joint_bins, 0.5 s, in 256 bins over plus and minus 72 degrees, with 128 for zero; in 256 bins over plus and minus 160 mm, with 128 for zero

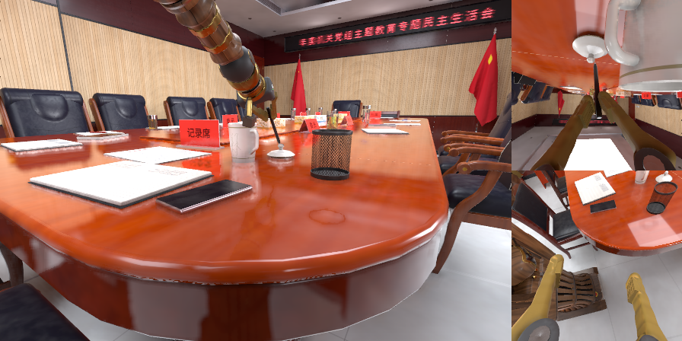R joints 120 59 86 124 132 55 4, 359 -91 219, 5 73 -68, 85 -39 -35, 100. L joints 116 15 -2 45 16 -9 -4, 792 415 130, 86 13 -49, -30 91 -27, 8. Torso joints 225. Camera 164 51 140, 82 53 -23, 54 -84 -1

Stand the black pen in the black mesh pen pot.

128 128 128 128 128 128 128 255 133 129 129 137 129 131 129 1 128
